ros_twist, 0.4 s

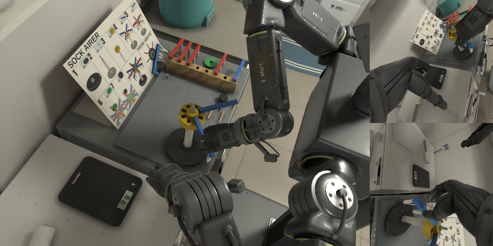R 322 111 248, 31 -33 -89, 71 71 -2, 28, tips 12 19 105, 20 60 105, 6 60 105, -9 34 55, -18 33 50. L 337 306 343, -7 5 -100, -82 57 8, 81, tips 13 10 103, 18 -89 104, 3 -90 105, -11 -90 102, -24 -88 86. Base. Camera 264 512 939, 18 -52 -83, -91 -42 7

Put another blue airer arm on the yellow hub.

right_twist: {linear: {x: 0.170, y: -0.174, z: 0.051}, angular: {x: 0.25, y: 0.02, z: -0.53}}
right_gripper: {position: 0.029}
right_thumb: {thumb_x: 0.000, thumb_y: 0.000, thumb_z: 0.000}
right_index: {index_x: 0.000, index_y: 0.000, index_z: 0.000}
right_middle: {middle_x: 0.000, middle_y: 0.000, middle_z: 0.000}
right_ring: {ring_x: 0.000, ring_y: 0.000, ring_z: 0.000}
right_little: {little_x: 0.000, little_y: 0.000, little_z: 0.000}
left_twist: {linear: {x: 0.001, y: -0.001, z: 0.000}, angular: {x: 0.00, y: 0.00, z: 0.00}}
left_gripper: {position: 0.081}
left_thumb: {thumb_x: 0.000, thumb_y: 0.000, thumb_z: 0.000}
left_index: {index_x: 0.000, index_y: 0.000, index_z: 0.000}
left_middle: {middle_x: 0.000, middle_y: 0.000, middle_z: 0.000}
left_ring: {ring_x: 0.000, ring_y: 0.000, ring_z: 0.000}
left_little: {little_x: 0.000, little_y: 0.000, little_z: 0.000}
cmd_vel: {linear: {x: 0.000, y: 0.000}, angular: {z: 0.000}}
